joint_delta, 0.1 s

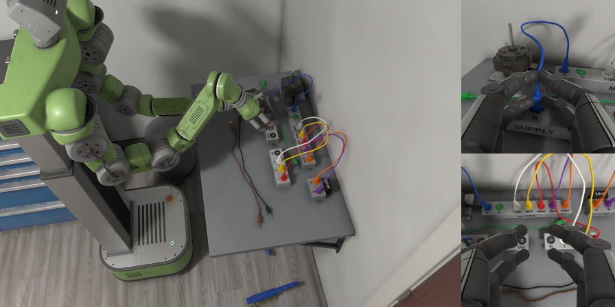R joints -19 7 52 78 32 -125 147, 630 -61 196, 62 0 -79, 0 -100 0, 25, tips 18 -20 147, 18 20 147, -18 20 147, -18 -20 147. L joints -15 -24 51 69 -41 -34 149, 658 145 68, 96 14 -22, 14 -99 0, 0, tips 19 5 148, 18 -6 147, -18 -12 145, -18 10 145. Torso joints 679. Base. Camera 440 -899 1246, 3 56 -82, 99 -14 -6

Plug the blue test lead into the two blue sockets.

R501506497494499503498499t500500500i500500500m500500500r500500500 L501512482486491507510500t500474484i500535477m500529484r500471483 B500500500
